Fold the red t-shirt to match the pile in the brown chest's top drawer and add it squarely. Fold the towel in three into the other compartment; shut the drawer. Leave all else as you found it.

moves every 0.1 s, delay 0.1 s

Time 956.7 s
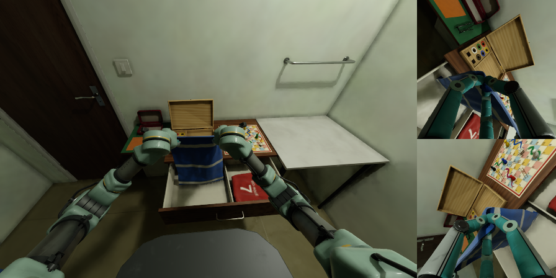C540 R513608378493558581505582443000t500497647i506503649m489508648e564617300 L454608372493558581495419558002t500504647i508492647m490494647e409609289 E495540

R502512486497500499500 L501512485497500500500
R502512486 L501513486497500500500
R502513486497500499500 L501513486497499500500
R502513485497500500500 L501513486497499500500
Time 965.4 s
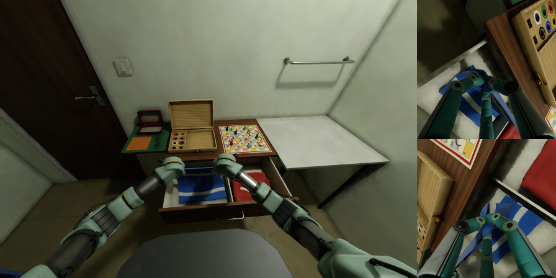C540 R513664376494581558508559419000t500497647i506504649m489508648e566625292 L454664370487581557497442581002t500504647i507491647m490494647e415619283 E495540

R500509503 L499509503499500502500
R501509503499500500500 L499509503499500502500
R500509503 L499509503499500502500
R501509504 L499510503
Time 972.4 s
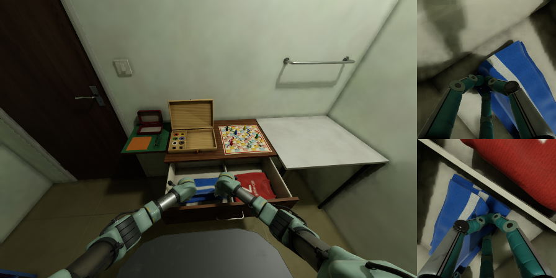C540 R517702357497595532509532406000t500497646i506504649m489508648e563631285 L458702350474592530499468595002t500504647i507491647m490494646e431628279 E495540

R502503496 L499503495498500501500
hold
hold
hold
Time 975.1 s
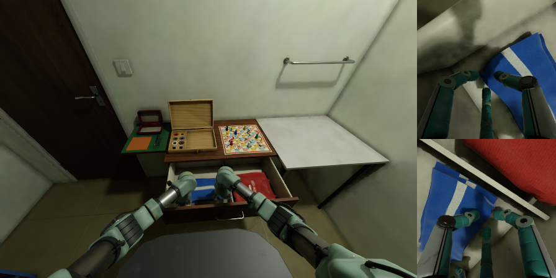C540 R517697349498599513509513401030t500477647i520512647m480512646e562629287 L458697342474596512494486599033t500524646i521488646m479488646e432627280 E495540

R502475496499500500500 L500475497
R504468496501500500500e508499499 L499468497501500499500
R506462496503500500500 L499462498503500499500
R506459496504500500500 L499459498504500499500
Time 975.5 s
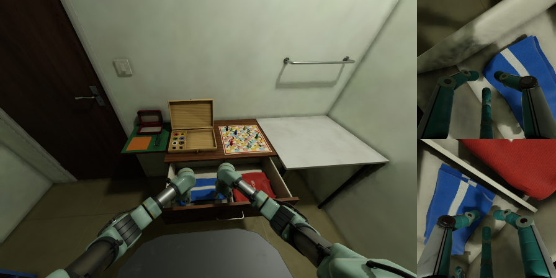C540 R518688348498599514509514401030t500477647i520512647m480512646e565629287 L458688341475596512494486599033t500524646i521488646m479488646e429627279 E495540

R506458496504500500500 L499458498504501499500e494501497
R507458497504500500500 L498458498504501499500
R507458497504500500500 L498458497504501499500
R507459496504500500500 L497459497504501499500
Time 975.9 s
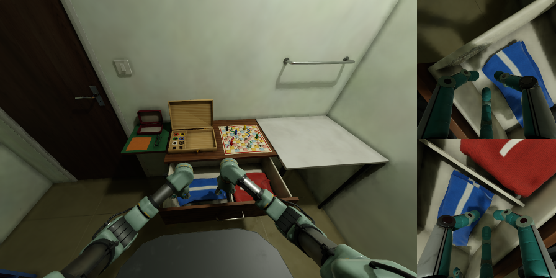C540 R520676348498598518509518402030t500477647i520512647m480512646e569628287 L458676341477596516495482598033t500524646i521488646m479488646e427628278 E495540

R510462494505500500500 L495462495505501497500
R514466491505500500500 L493466494506501496500
R518469489506500500500e520498494 L490469492506501494500
R519471488506500500500 L489470491507501494500
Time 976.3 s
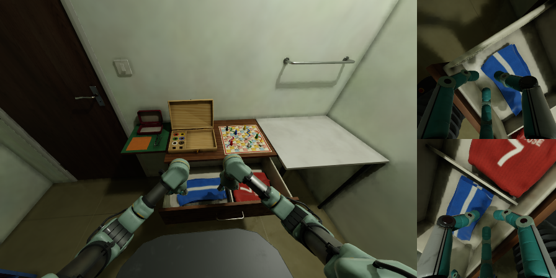C540 R523665346498597523509524403030t500477647i520512647m480512646e575627287 L456665340480595522495476597033t500524646i521488646m479488646e423628276 E495540

R520472488506500501500 L489471491507501493500
R519473489506500501500 L490473491507501494500
R515480492 L492480493505501495500
hold
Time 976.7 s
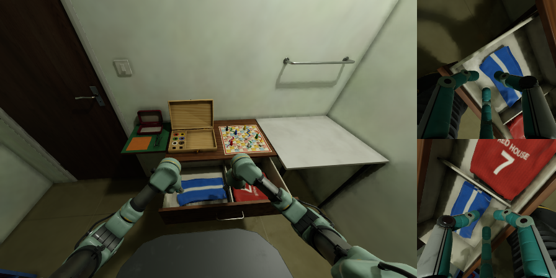C540 R529657343497595530508530405030t500477647i520512647m480512646e582626284 L454657338487595529494470595033t500524646i521488646m479488646e417628273 E495540

hold
L500497499
R500498499
hold
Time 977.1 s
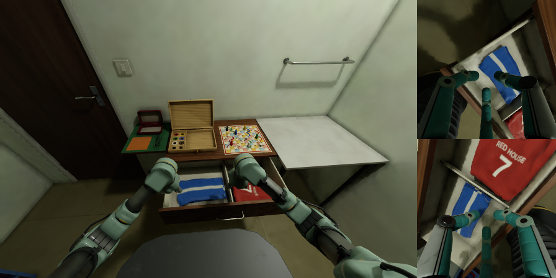C540 R530656343497595530508530405030t500477647i520512647m480512646e583625284 L453656338488595530494469595033t500524646i521488646m479488646e416628273 E495540

hold
hold
hold
L501499500
R500499500
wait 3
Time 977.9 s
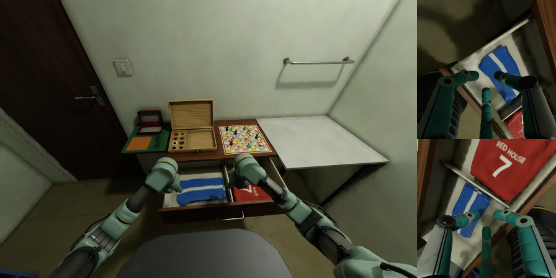C540 R530656343497595530509530405030t500477647i520512647m480512646e583625284 L453656338488595530494469595033t500524646i521488646m479488646e416628273 E495540

R509500490504500500500t500504500i496497500m503498501 L496492501504500499500
R518502481508500500500t500505500i495497500 L493486502508500498500
R526504473511500501500t500505500i495497500m504498500e531510460 L490481503512500498500e487501491
R529504470512499501500t500505500i495497500m505497500e535509454 L489479503514500497500e485501489
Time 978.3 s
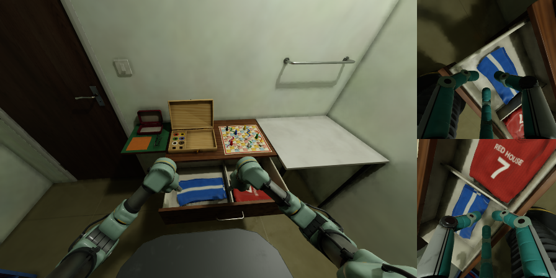C540 R534657339497593536508536407022t500482647i516509647m483510647e588627278 L452654339490593536494463593033t500524646i521488646m479488646e414628271 E495540

R530505469513499501500t500505500i495497500m505497500 L488479504514500497500
R530505469513500501500t500505500i495497500m505497500 L488479505514501497500
R530505470513500501500t500505500i494497499m505497499 L488478505514501497500
R529506471513500501500t500505500i494497499m505497499 L488478505515501497500
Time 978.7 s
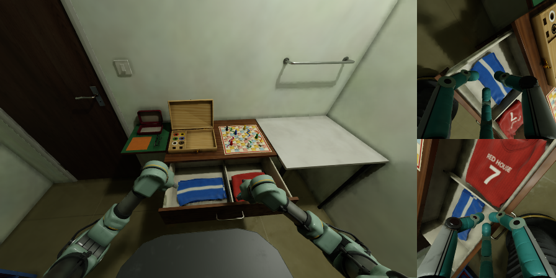C540 R543659330496588548508548413009t500488647i510506647m488507647e600628263 L448647341493587549493450587033t500524646i521488646m479488646e408628268 E495540

R526511474513500501500t500505500i495497500m505497500 L487478504515500498500
R523516476513500501500t500505500i496497500m504498500 L487478504515500500500
R521520479513500501500t500505500i497498500m504498500 L486478504514500501500
R520523481513500501500t500504498i495497497m505497498 L486478505514500501500
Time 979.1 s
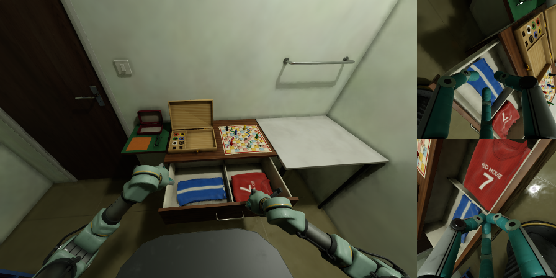C540 R551663324495580559507559420000t500492648i507504648m492505647e611625248 L445641343494578562492438578033t500524646i521488646m479488646e402627265 E495540

R519524482513499501500t500505497i493496496m506496497 L486478505514500501500
R518523483513499501500t500505497i493495496m506496497 L486479505514500501500
R513516486 L490484503
Rm506497497 L494490501506500501500
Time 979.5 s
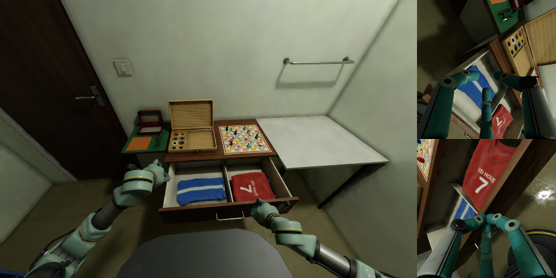C540 R557670319494572569507569428000t500493647i506504647m493504647e616621237 L440634345493569572493427569033t500524646i521488646m479488646e397625262 E495540

R503502496503500500500
hold
hold
Ri494496497
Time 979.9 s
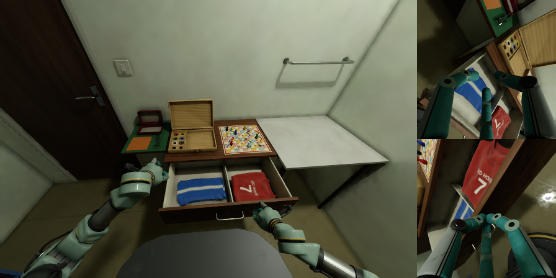C540 R557671318493571571507571430000t500493647i506504648m493504647e617620235 L440633346492567574494426567033t500524646i521488646m479488646e396625262 E495540

R499499499
hold
L499499499
Rt500504498
Ri494497497 L499500499
hold
L499499499
hold
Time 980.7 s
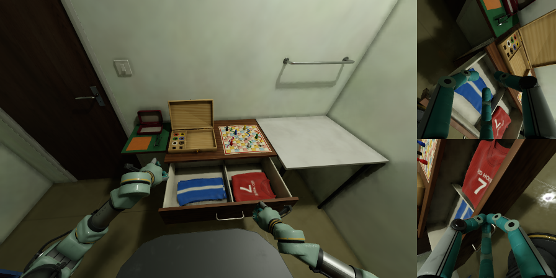C540 R557671318494571571507571430000t500493647i506504648m493504647e617621235 L440634346492567574494426567033t500524646i521488646m479488646e396625262 E495540

Rm505497497
hold
R500501499e499503499 L500501499e502504499
R500506499e499509499 L500506499e502509499
R500515499e499517499 L500515499e501518499
R500524499e499525499 L500524499e500524498
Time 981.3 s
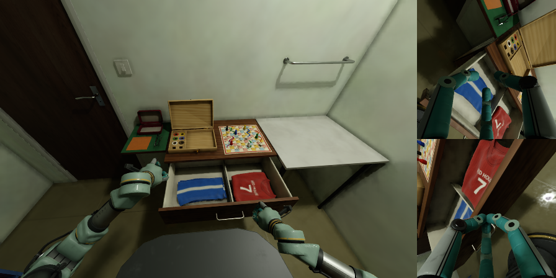C540 R557672318494571571507571430000t500493647i506504648m493504647e616621234 L440634346492567574494426567033t500524646i521488646m479488646e396625261 E495540

R500531499e498529500 L500531499e499528497
R500531499e499530500 L500531499e499529498
R500530499e499530500 L499530499e499529498
R500527499e500529501 L499528499e499529500
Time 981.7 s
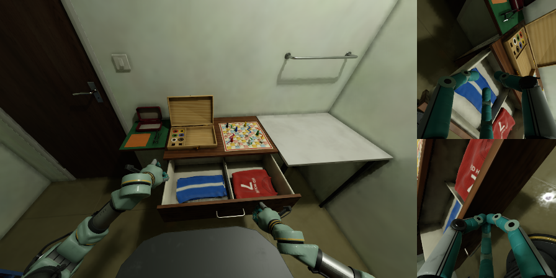C540 R557673318494571571507571430000t500493647i506504648m493504647e616621234 L440635346492567574494426567033t500524646i521488646m479488646e396626260 E495540

R500528499e500530501 L499528499e499529500
R500528500e500530501 L500528499e500529500
R499527500t500503498i494498497e500529501 L500527499e500529500
R499523500e500528502 L500523499e501528502
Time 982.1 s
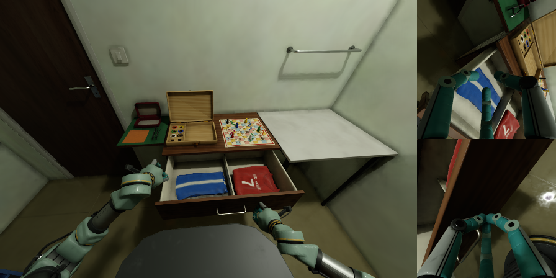C540 R557673318494571571507571430000t500493647i506504648m493504647e616621234 L440635346492567574494426567033t500524646i521488646m479488646e396626260 E495540

R500516499e502523502 L500516499e501523503
R500508499t500504498 Le500515503
Ri495498497
hold
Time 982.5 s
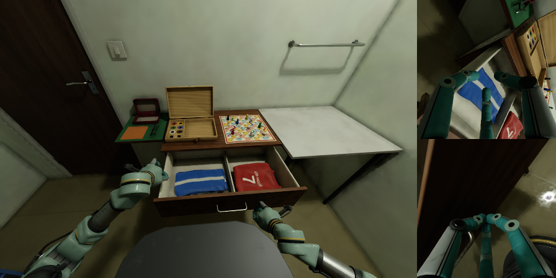C540 R557671318493570571507571430000t500492647i506504648m493504647e616621234 L440634346492567574493426567033t500524646i521488646m479488646e397625261 E495540

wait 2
R499500502
R499500505501500500500
R498501507502500500500
R498501508
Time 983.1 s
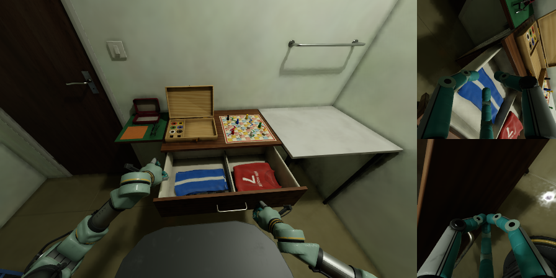C540 R557671319494570571507571430000t500492647i506504647m493504647e616621235 L440634346492567574494426567033t500524646i521488646m479488646e397625261 E495540

R498501508502500500500
R498501509502500501500
R499501509
R499500508502500500500
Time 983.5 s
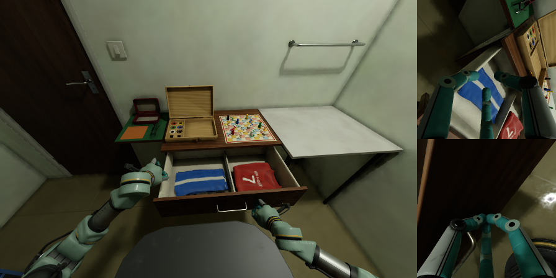C540 R557672322493569572506573431000t500492647i506504647m493504647e615622236 L440634346492567574493426567033t500524646i521488646m479488646e397625261 E495540

R499499508
R499499508502500500500t500508495i488493492m511493492
R499499509t500519486i474485477m525484478
R499499509t500529476i464479460m536478461
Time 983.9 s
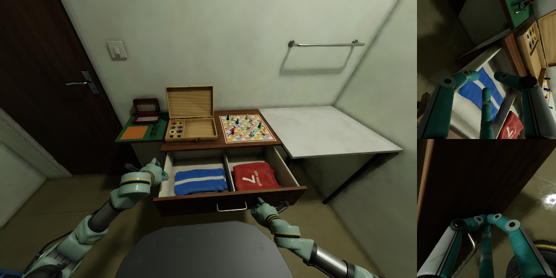C540 R556672325493568573506574433000t500495645i505504647m494504646e614623238 L440634346492567574494426567033t500524646i521488646m479488646e397625262 E495540

R499499510502500500500t500524481i468482468m531481469
R499499511t500517488i475485478m525485479
R499499513503500500500t500510493i482489486m518489486
R498499513t500504497i490494493m510494493
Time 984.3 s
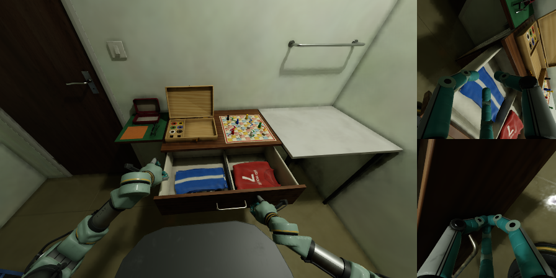C540 R556672327493567574506575434000t500496644i504505646m494504646e613623239 L440634346492567574494426567033t500524646i521488646m479488646e397625262 E495540

R498499514503500500500t500498500i498499499m502499499
R498499513503500500500t500498500i498500499m502499499
R498498513503500501500t500503497i491496494m509495494
R498498514503500501500t500515489i476487479m524486480
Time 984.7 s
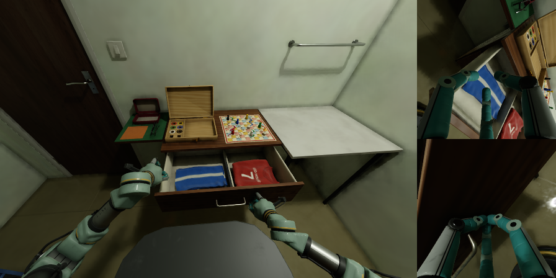C540 R556672331493565576506576436000t500494643i506506647m493505646e612624241 L440634346492567574494426567033t500524646i521488646m479488646e397625261 E495540

R498498518504500501500t500525480i466481463m534480464
R498499522504500500500t500522482i468482465m532481466
R498499527505500500500t500523482i468480465m533481465
R497499529505500500500t500491505i503500503m498501503
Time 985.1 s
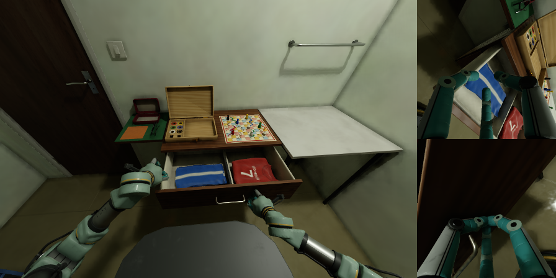C540 R555673336493562578506578438000t500497641i503506644m494504644e610626244 L440634346492567574494426567033t500524646i521488646m479488646e397625261 E495540

R497499530505500500500m499500503
R497499529505500501500t500493505i501499502m500500502
R497498530506500501500t500496503i499497500m503498500
R497498529506500501500t500498502m504498499
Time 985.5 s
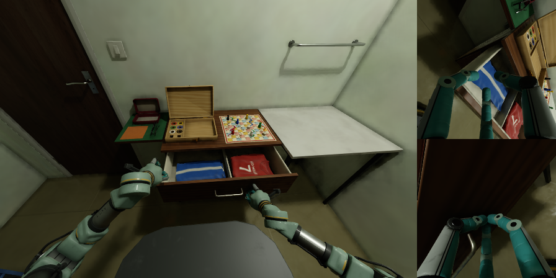C540 R554673345492558581505581442001t500493644i507506648m492505648e607627248 L440634346492567574494426567033t500524646i521488646m479488646e397625261 E495540

R497498530506500500500t500499502i498497499
R497499529505500500500
R497499530505500500500t500500503i497497499
R497499529505500500500t500500502
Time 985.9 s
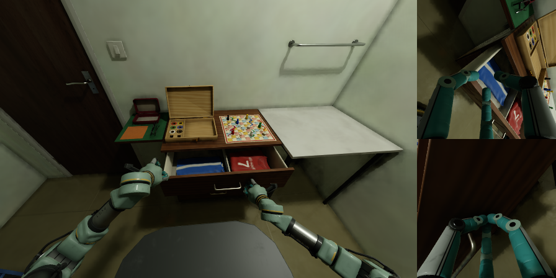C540 R554673354492554584505584447000t500494645i507506648m492505648e604629253 L440634346492567574494426567033t500524646i521488646m479488646e397625261 E495540

R497499529505500501500t500500501i494495496m506496496e485506516
R497500529505500501500t500512492i477485483m523486483e485506516
R497499529505500501500t500523482i465478466m536479466e484505517
R497499529504500500500t500526479i463477460m538478460e485503518
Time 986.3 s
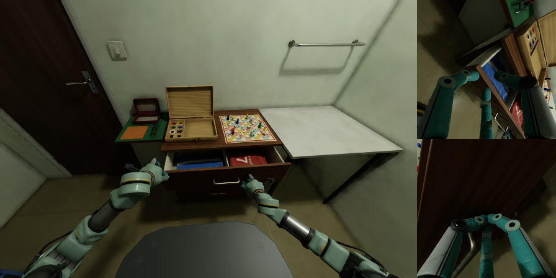C540 R553673362492549587504587451000t500496645i505505647m494504647e600630258 L440634346492567574494426567033t500524646i521488646m479488646e397625261 E495540

R497498529504500500500t500527478i462476457m539477458
R497499529504500500500
R497499529504500500500t500527479m539476458
R497499529504500500500
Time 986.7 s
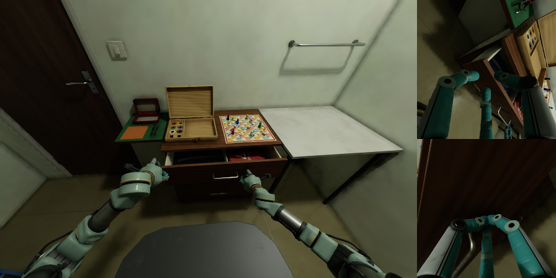C540 R552673371492546589504589454000t500497643i504505647m494504647e596631263 L440634346492567574493426567033t500524646i521488646m479488646e397625261 E495540

R497498529504500500500
R497498529504500501500
R497498528504500501500t500526479m539477458
R497498528504500501500t500521484i467479467m534480467
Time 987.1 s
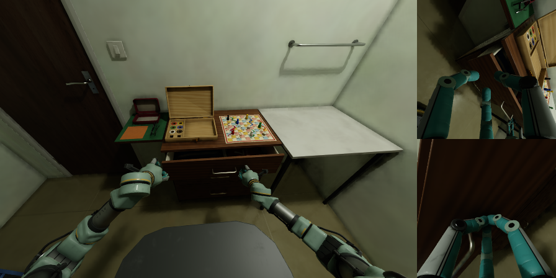C540 R551673379492542590504591458000t500497643i504505647m494504647e591631268 L440634346492567574493426567033t500524646i521488646m479488646e397625261 E495540

R497498528504500500500t500515488i473483475m528484475
R497498528504500500500t500509493i480487484m521488484
R497498525t500503497i488491491m513492491
R498498521503500500500t500497500i496497497m505497497
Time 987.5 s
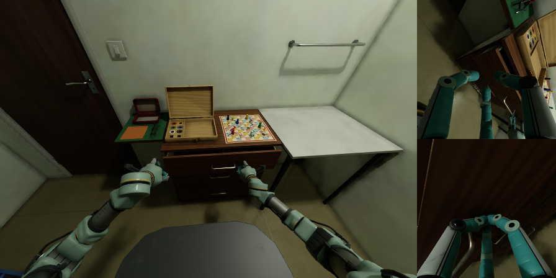C540 R550673387491539592504592461000t500495643i505505647m494504647e586631274 L440634345492567574493426567033t500524646i521488646m479488646e397625261 E495540

R498498517t500497501i497497498m504498498
R499498515m504498498
R499497514501500501500m504498498
R499497514t500497502i500499500m500501500
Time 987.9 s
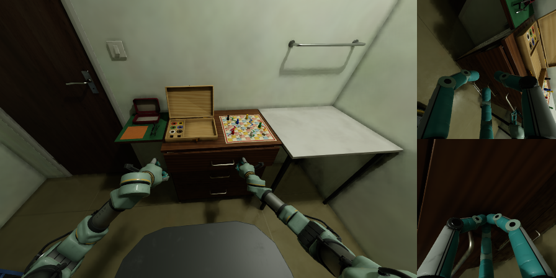C540 R550673393491537592504593463000t500492644i506504647m493503647e583630277 L440634345492567574493426567033t500524646i521488646m479488646e397625261 E495540

R499498513502500501500t500498502m501500500
R499498513i499499500
R499498512502500500500t500499501m503499499
R499498512502500500500t500500502i498498499
